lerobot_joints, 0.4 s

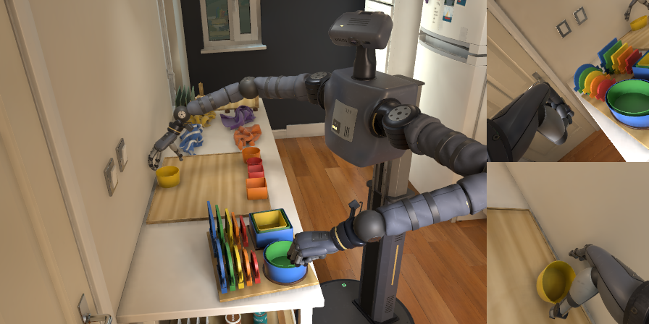R joints 78 60 -95 52 115 -40 -32, 638 -526 109, 0 1 -100, 98 21 0, 96, tips 15 -18 120, 21 109 123, 4 112 122, -12 113 119, -28 110 98. L joints 62 91 -82 114 114 -18 -31, 481 343 173, 23 -25 -94, -82 48 -33, 0, tips 21 -44 80, 17 -47 124, 6 -43 75, -10 -40 66, -22 -38 60. Torso joints 788. Base. Camera 894 1074 894, -32 -84 -45, -92 38 -5
{"right_j1.pos": 77.7, "right_j2.pos": 60.2, "right_j3.pos": -95.0, "right_j4.pos": 52.2, "right_j5.pos": 114.7, "right_j6.pos": -40.4, "right_j7.pos": -31.8, "right_grip.pos": 100, "right_thumb_x.pos": 15.5, "right_thumb_y.pos": -17.8, "right_thumb_z.pos": 120.0, "right_index_x.pos": 20.8, "right_index_y.pos": 108.7, "right_index_z.pos": 123.0, "right_middle_x.pos": 4.0, "right_middle_y.pos": 111.8, "right_middle_z.pos": 122.1, "right_ring_x.pos": -12.3, "right_ring_y.pos": 112.5, "right_ring_z.pos": 118.6, "right_little_x.pos": -28.0, "right_little_y.pos": 109.6, "right_little_z.pos": 98.5, "left_j1.pos": 61.6, "left_j2.pos": 91.2, "left_j3.pos": -82.1, "left_j4.pos": 113.9, "left_j5.pos": 114.0, "left_j6.pos": -17.8, "left_j7.pos": -31.0, "left_grip.pos": 0, "left_thumb_x.pos": 21.3, "left_thumb_y.pos": -43.8, "left_thumb_z.pos": 80.3, "left_index_x.pos": 17.4, "left_index_y.pos": -46.7, "left_index_z.pos": 124.2, "left_middle_x.pos": 6.5, "left_middle_y.pos": -43.4, "left_middle_z.pos": 74.8, "left_ring_x.pos": -9.7, "left_ring_y.pos": -40.4, "left_ring_z.pos": 65.9, "left_little_x.pos": -22.5, "left_little_y.pos": -38.4, "left_little_z.pos": 60.0, "t1.pos": 788.4, "forward.pos": 0.0, "left.pos": 0.0, "turn_left.pos": 0.0}

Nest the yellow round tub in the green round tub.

{"right_j1.pos": 76.8, "right_j2.pos": 58.4, "right_j3.pos": -94.0, "right_j4.pos": 47.5, "right_j5.pos": 115.5, "right_j6.pos": -41.1, "right_j7.pos": -33.4, "right_grip.pos": 100, "right_thumb_x.pos": 15.4, "right_thumb_y.pos": -17.4, "right_thumb_z.pos": 119.6, "right_index_x.pos": 21.6, "right_index_y.pos": 112.8, "right_index_z.pos": 120.1, "right_middle_x.pos": 4.1, "right_middle_y.pos": 111.8, "right_middle_z.pos": 122.0, "right_ring_x.pos": -12.2, "right_ring_y.pos": 112.6, "right_ring_z.pos": 118.5, "right_little_x.pos": -28.9, "right_little_y.pos": 110.5, "right_little_z.pos": 98.2, "left_j1.pos": 61.5, "left_j2.pos": 90.9, "left_j3.pos": -82.1, "left_j4.pos": 113.9, "left_j5.pos": 113.3, "left_j6.pos": -17.9, "left_j7.pos": -30.2, "left_grip.pos": 0, "left_thumb_x.pos": 21.2, "left_thumb_y.pos": -43.9, "left_thumb_z.pos": 80.3, "left_index_x.pos": 16.9, "left_index_y.pos": -48.2, "left_index_z.pos": 124.6, "left_middle_x.pos": 5.7, "left_middle_y.pos": -43.4, "left_middle_z.pos": 75.4, "left_ring_x.pos": -9.7, "left_ring_y.pos": -40.4, "left_ring_z.pos": 65.8, "left_little_x.pos": -22.4, "left_little_y.pos": -38.4, "left_little_z.pos": 59.9, "t1.pos": 788.1, "forward.pos": 0.0, "left.pos": 0.0, "turn_left.pos": 0.0}
